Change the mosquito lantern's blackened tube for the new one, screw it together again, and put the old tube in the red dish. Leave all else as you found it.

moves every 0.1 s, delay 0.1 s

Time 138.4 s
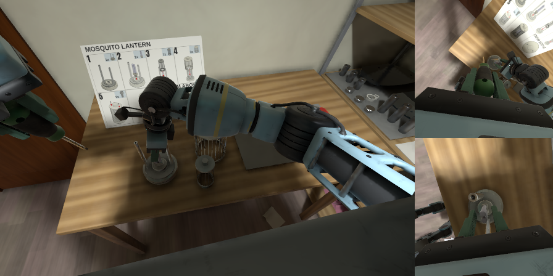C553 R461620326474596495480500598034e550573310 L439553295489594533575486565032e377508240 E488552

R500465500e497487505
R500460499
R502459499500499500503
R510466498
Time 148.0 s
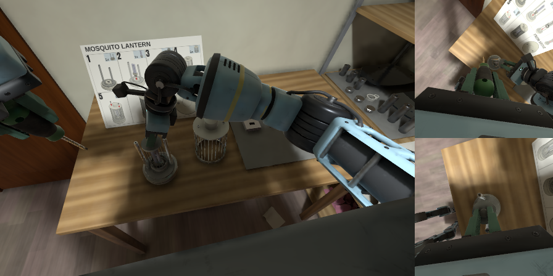C553 R461606326464593492479500598016e555570312 L439553295489594533575486565032e377508240 E488552

R500504500
R500505500
R500506500
R500506500
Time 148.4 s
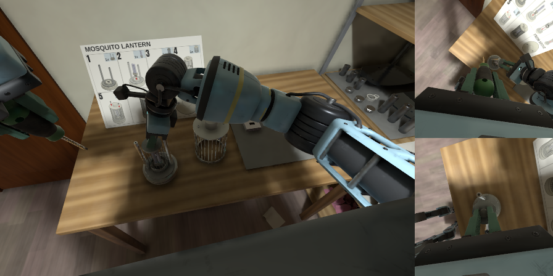C553 R461609326464593492479500598016e555571311 L439553295489594533575486565032e377508240 E488552

R500504501
hold
hold
hold
R500502500500500500519
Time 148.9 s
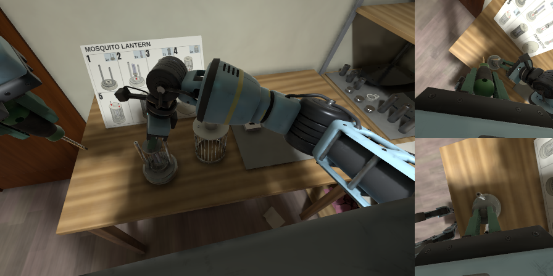C553 R461609326463593492479500598016e555571311 L439553295489594533575486565032e377508241 E488552

hold
hold
hold
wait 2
R500496500
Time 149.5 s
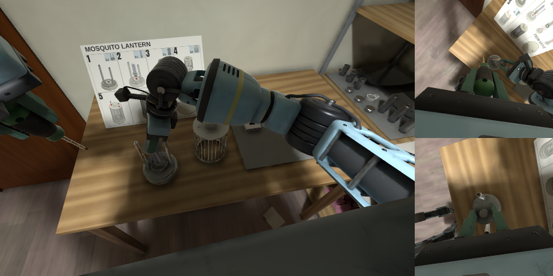C553 R461609326463593492479500598035e555571311 L439553295489594533575486565032e377508241 E488552

R501488501
R502477501500500501500
R506472502499500503506
R515477505498500507500
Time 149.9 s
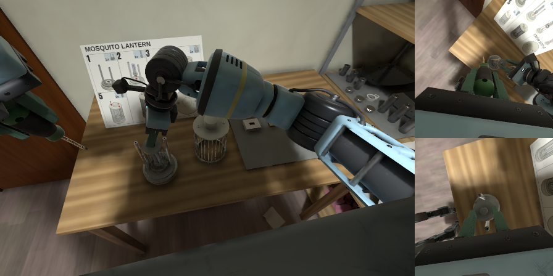C553 R463601326462592492479500598041e557568313 L439553295489594533575486565032e377508240 E488552

R525486510498500512507
R533493513497500515500
R537496514496500517506
R538497515497500518500
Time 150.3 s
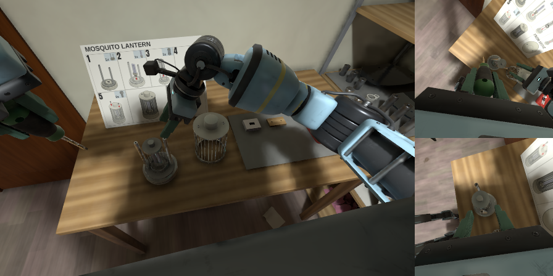C553 R476596332443581488479500598054e576573311 L439553295489594533575486565032e377508240 E488552

R538498515497500518507
R539498514496500518500
R539497515496500518506
R539497515497500518500
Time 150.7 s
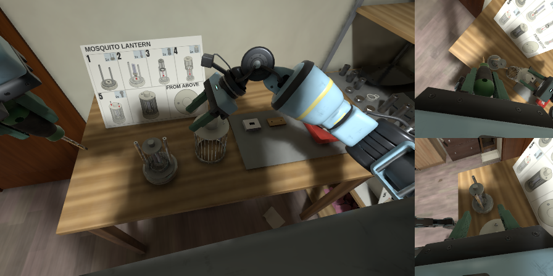C553 R493595339423562484479500598067e595581302 L439553295489594533575486565032e377508240 E488552

R539497515497500518506
R539497514496500518500
R536497513497500516500
R526498510498500512500
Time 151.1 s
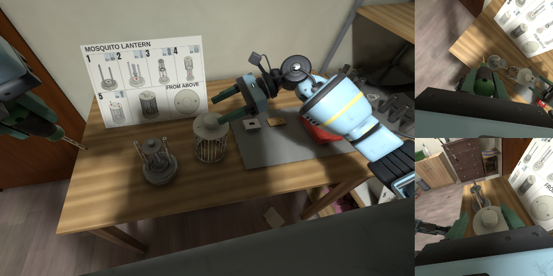C553 R510593345410538481480500598073e604587294 L439553295489594533575486565032e377508240 E488552

R515498506498500507500
R508499503499500504500
R503500501500500502503
hold
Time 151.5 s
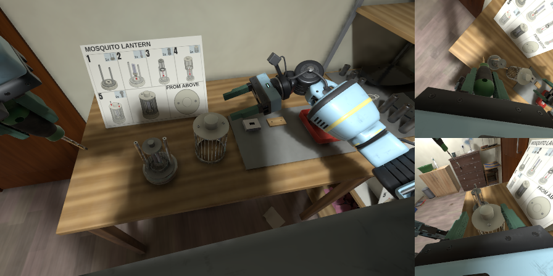C553 R515593347407531481480500598076e605588292 L439553295489594533575486565032e377508240 E488552

R500500500
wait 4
R496503500500500500497
R492507499500500500491
R485512497
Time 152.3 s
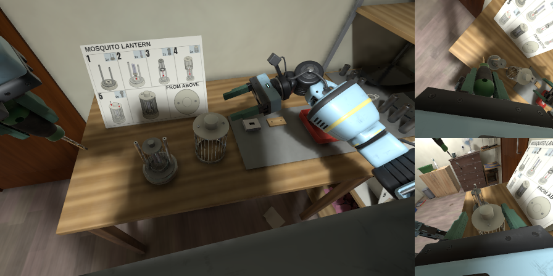C553 R514594347407531481480500598069e604589293 L439553295489594533575486565032e377508240 E488552

R480515496499500500494
R479517496
R481517497500500499495
R485516497
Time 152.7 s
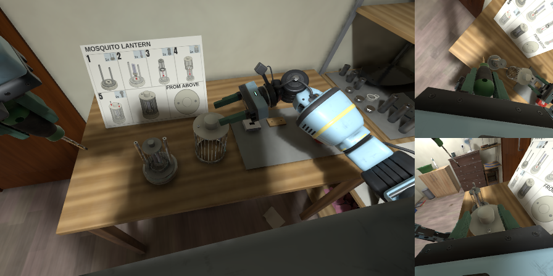C553 R506601345407531480479501598056e599593293 L439553295489594533575486565032e377508240 E488552

R489513498
R493510499
R496506499
R498503499
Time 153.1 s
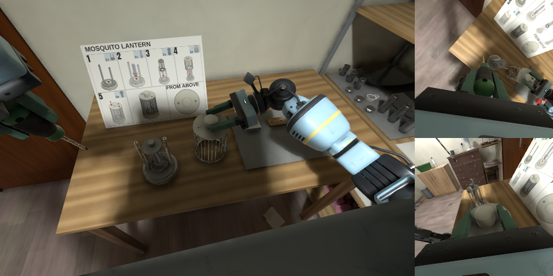C553 R501606344407531480479500598056e596595292 L439553295489594533575486565032e377508240 E488552

R500501500500500500497
hold
R500500500500500500460
R500500500500500500460
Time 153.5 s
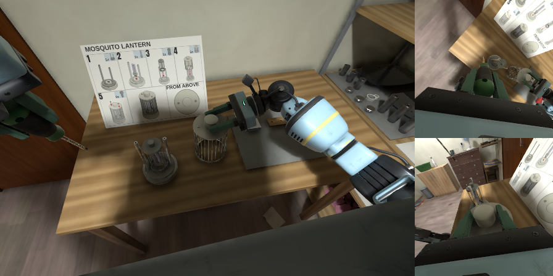C553 R501606344407531480479500598046e596595292 L439553295489594533575486565032e377508240 E488552

R500500500500500500460
hold
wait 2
R500497500
R500492500
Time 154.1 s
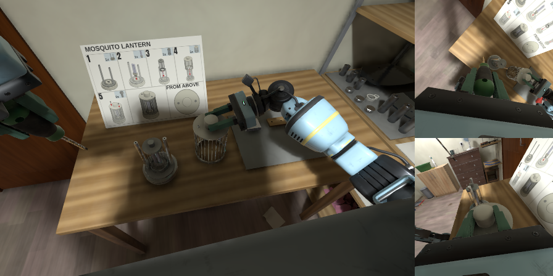C553 R501606344407531480479501598040e596595292 L439553295489594533575486565032e377508240 E488552

R500482500
R500473500
R500462500
R500454500
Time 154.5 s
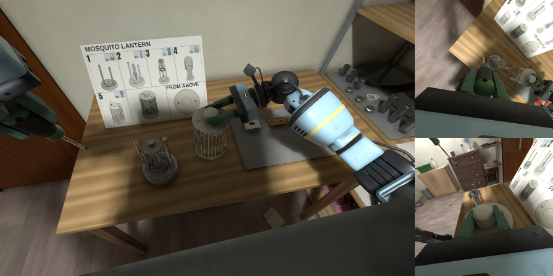C553 R501594344407531480480500598040e598591295 L439553295489594533575486565032e377508240 E488552

R499450500
R497450499500499501500
R491452496
R483456492
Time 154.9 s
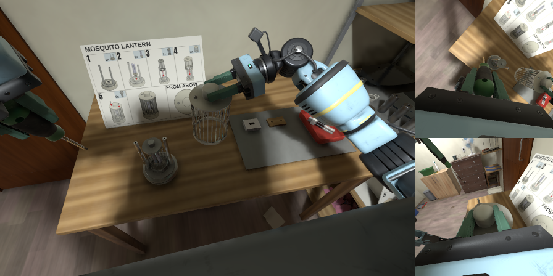C553 R499573344407531480479500598040e598582300 L439553295489594533575486565032e377508240 E488552

R474463488
R467472486
R463482484
R461491483
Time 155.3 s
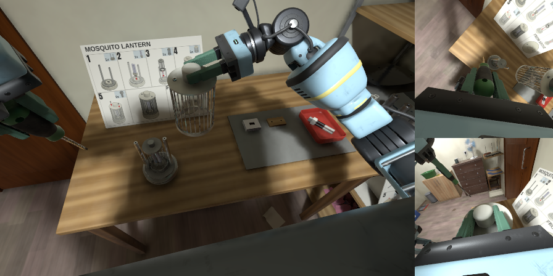C553 R485560337407531480479500598040e590578306 L439553295489594533575486565032e377508240 E488552

R460497483
R460499483
R460500482
R463500483
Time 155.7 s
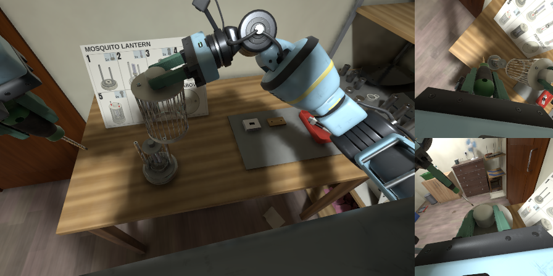C553 R468559329407531480479500598040e579577309 L439553295489594533575486565032e377508240 E488552

R473500488
R484500493
R492500497
hold
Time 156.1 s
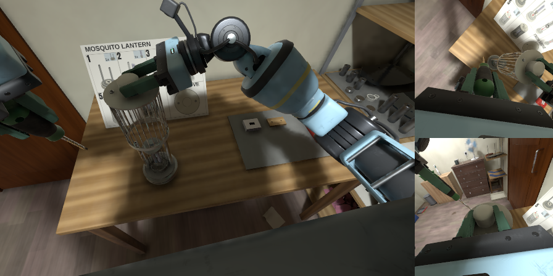C553 R459559325407531480479500598040e574577310 L439553295489594533575486565032e377508240 E488552

R500500500
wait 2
R500504500
R500509500
R500518500
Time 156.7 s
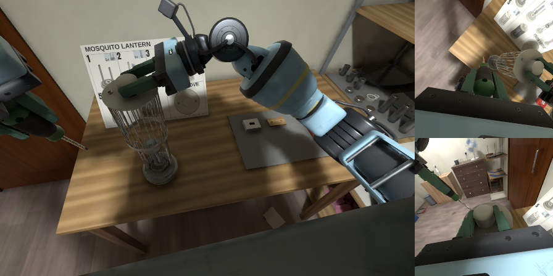C553 R459561325407531480479500598040e574578309 L439553295489594533575486565032e377508240 E488552

R501525499
R501532499
R500536500500500499500
R500538500
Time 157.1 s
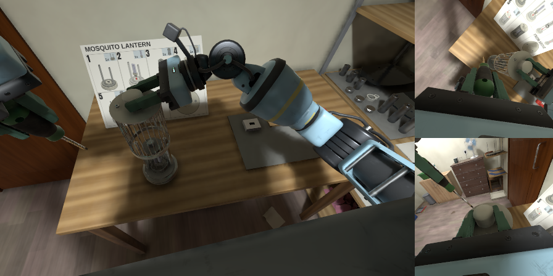C553 R459573325407531480479500598040e575585305 L439553295489594533575486565032e377508240 E488552

R500538500
R500534500
R500529499
R500523500
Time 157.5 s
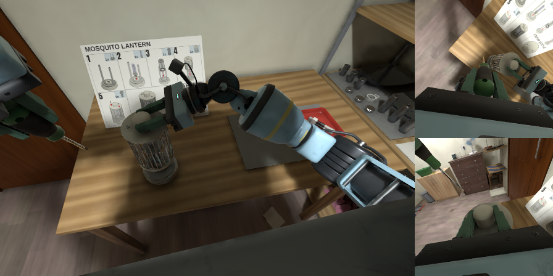C553 R459588325407531480479500598040e576592301 L439553295489594533575486565032e377508240 E488552

R501518500500501500500
R501513500
R500508500
R500503500
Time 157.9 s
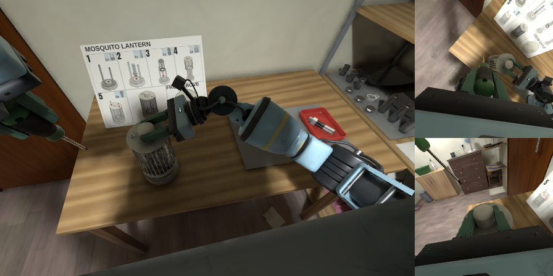C553 R459596325407531481480500598040e576595299 L439553295489594533575486565032e377508240 E488552

R500501500
hold
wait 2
R500501499
R500502499
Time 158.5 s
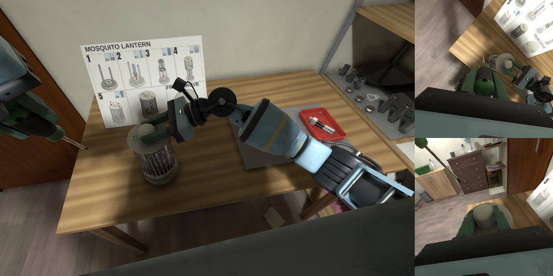C553 R459596325407531481480500598040e576595298 L439553295489594533575486565032e377508240 E488552

R500503499
R500504500
R500504500
R500503500
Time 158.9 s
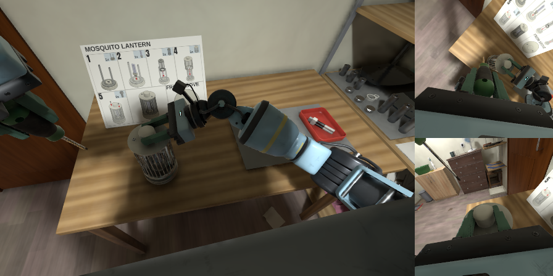C553 R459598325407531481480500598040e576596298 L439553295489594533575486565032e377508240 E488552

R500503500
R500504500
R500504500
R500503500
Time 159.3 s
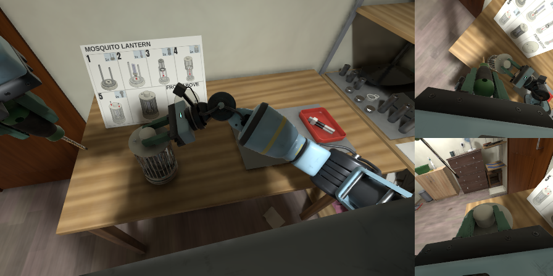C553 R459600325407531481480500598040e576596297 L439553295489594533575486565032e377508240 E488552

hold
hold
hold
L502501505499498499500
L504502511497496498500
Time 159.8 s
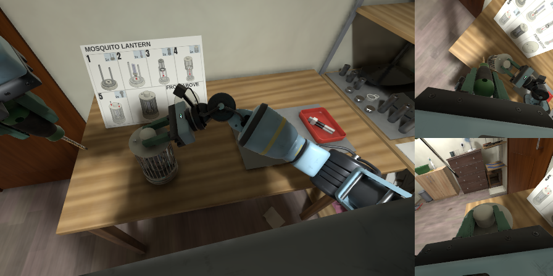C553 R459600325407531481480500598040e576596297 L439553296489594533574486566032e378508241 E488552

R500501500 L508503520494493497500
L512504528492490496500
L514505531491489496500
L513504533491488495500
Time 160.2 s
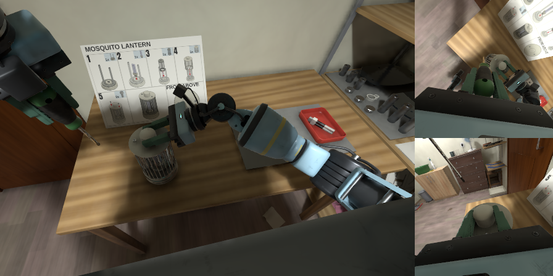C553 R459600325407531481480500598040e576596297 L444555307491598520564490577032e385507252 E488552

L514504533490487495500e526501528
L514505532490488495500e528501527
L513507528492489496500
L511508521495490497500
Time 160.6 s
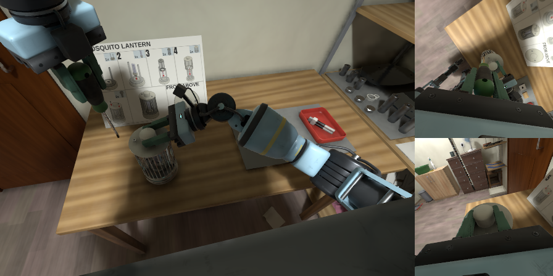C553 R459600325407531480480500598040e576596297 L449557320497600503548499588032e397509264 E488552

L509510513498491498500
L507511506499493499500
L505508502500496499500
L503505501500497500500
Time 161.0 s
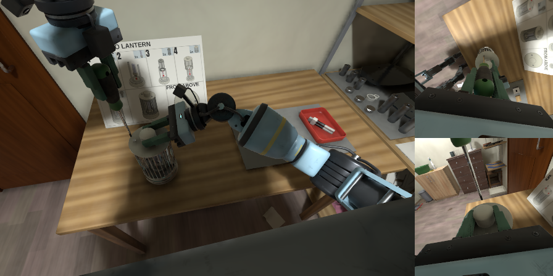C553 R459600325407531480480500598040e576596297 L453561324499600501538500592032e400511268 E488552

L501503500
hold
hold
hold
hold
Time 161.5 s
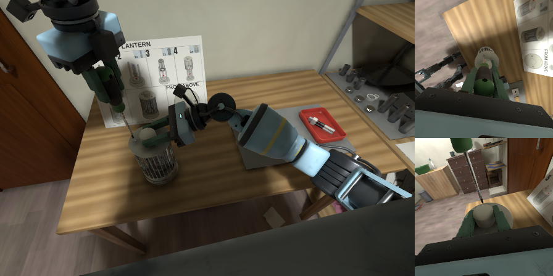C553 R459600325407531481480500598040e576596297 L453562324498600501537500593032e401511269 E488552

L500503500
L499506500
L499506500
L500505500500500499500
L500504500
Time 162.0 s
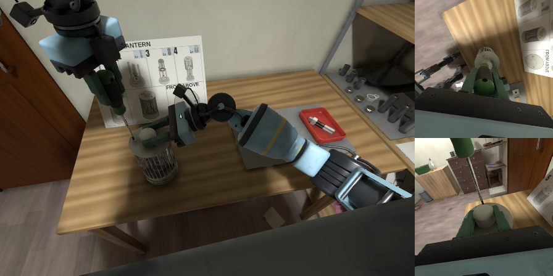C553 R459600325407531481480500598040e576596297 L453564324498600501537500593032e400512269 E488552

L500503500500504500500
L500503500500523500500
L500502499500543500500
L500502499499553500500
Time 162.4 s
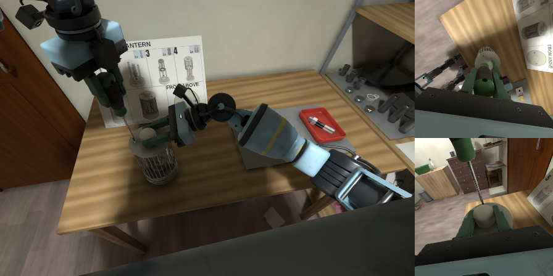C553 R459600325407531481480500598040e576597297 L453565324499600501558500582032e399514269 E488552

L500502500499555500500
L500502500499554499500e496507500
L499502499499555499500
L500502499499555499500
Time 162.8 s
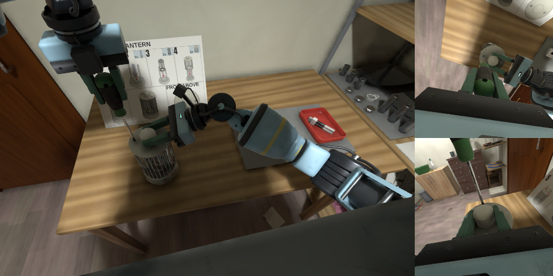C553 R459600325407531481480500598040e576596297 L453565324499600502599500512032e398517270 E488552

L500502500499554499500
L500502500499555499500
L500502500499555499500
L500502500499555499500e499505501
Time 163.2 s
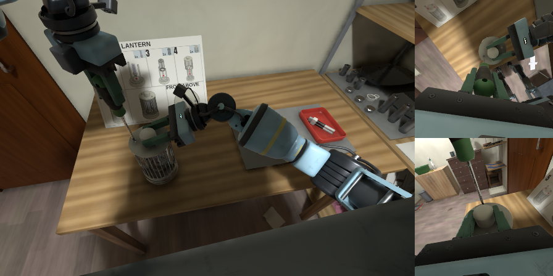C553 R459600325407531481480500598040e576596297 L452565324501600502576501435032e397522270 E488552

L500502500499555499500
L500502500499555500500
L500502500499555500500
L500502500499555500500
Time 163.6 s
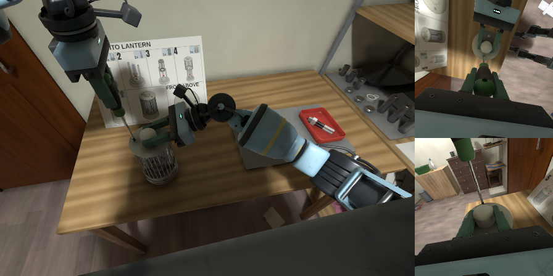C553 R459600325407531481480500598040e576597297 L452566324501600501502501400032e397524271 E488552

L500502501498554500500
L500502501498554500500
L500502500499554500500e501505502
L500502500499554500500
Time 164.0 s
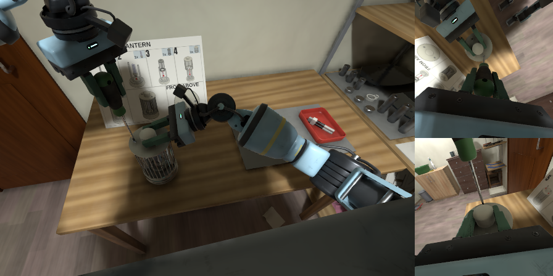C553 R459600325407531480480500598040e576597297 L452566325501600499427500431032e397527272 E488552

L501502500499555500500
L501502501499555500500
L501502501499551500500
L500502500499531500500e501501501
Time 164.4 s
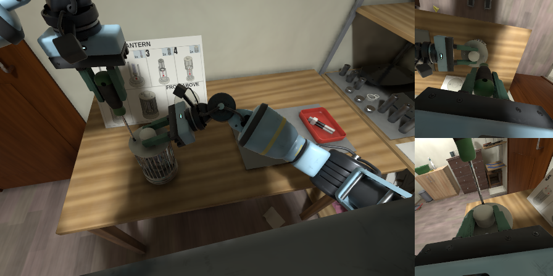C553 R459600325407531481480500598040e576596297 L452565325500600499400500507032e398529274 E488552

L500502500500510500500
L500502500500502500500
hold
hold
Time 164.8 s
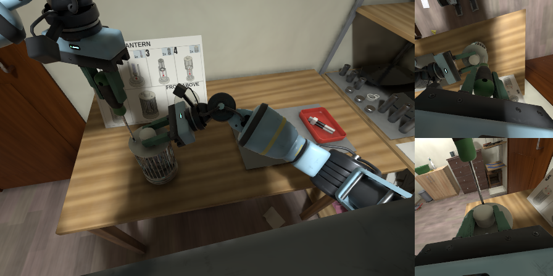C553 R459600325407531481480500598040e576596297 L452565325500600499403500525032e398528273 E488552

L500497500500493500500
L500493500500483500500e500488497
L499493500500467500500e500481495
L499498500500453500500e499488496
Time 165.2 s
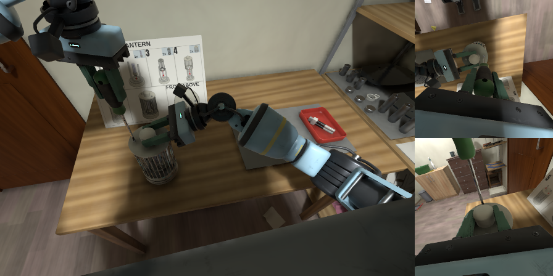C553 R459600325407531480480500598040e576596297 L452563324500600499400500507032e398524272 E488552

L499500500500447499500
L499501499500446499500
L499498499500446500500e498491496
L500501499500446500500
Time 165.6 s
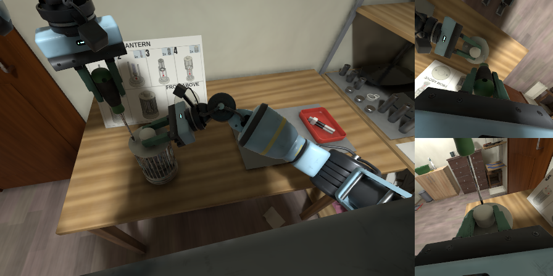C553 R459600325407531480480500598040e576596297 L452563324501600499426500433032e398522271 E488552

L500500500500445500500
L500500499500445500500
L500500499501446500500e500489496
L501500499501447500500
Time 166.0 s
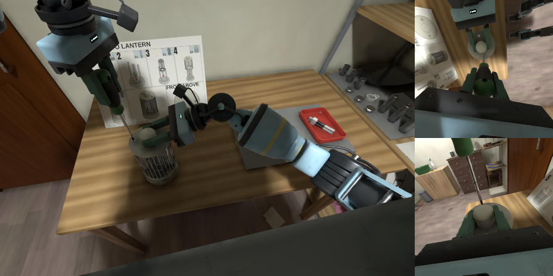C553 R459600325407531480480500598040e576597297 L452564324502600500501500400032e397518269 E488552

L501500500500446500500
L501500500500445500500
L501500500500446500500
L501500500501447500500e502490497
